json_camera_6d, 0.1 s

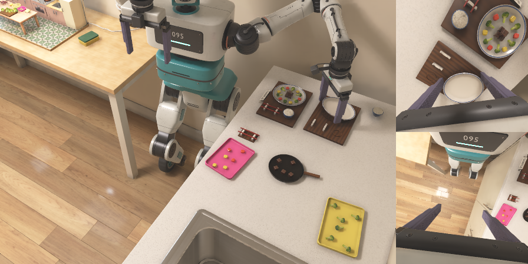R -162 -254 1215, 0 68 73, 92 29 -28, 128. L 491 -88 1386, 9 67 74, -21 -71 67, 114. Base. Camera 991, 0 -68 -73
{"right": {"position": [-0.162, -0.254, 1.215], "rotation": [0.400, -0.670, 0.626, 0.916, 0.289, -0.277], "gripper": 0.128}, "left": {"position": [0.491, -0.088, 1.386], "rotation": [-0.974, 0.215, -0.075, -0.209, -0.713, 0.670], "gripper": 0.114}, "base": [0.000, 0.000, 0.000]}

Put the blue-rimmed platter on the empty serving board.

{"right": {"position": [-0.162, -0.254, 1.214], "rotation": [0.400, -0.670, 0.625, 0.916, 0.289, -0.277], "gripper": 0.128}, "left": {"position": [0.490, -0.084, 1.390], "rotation": [-0.976, 0.191, -0.102, -0.209, -0.713, 0.670], "gripper": 0.104}, "base": [0.000, 0.000, 0.000]}
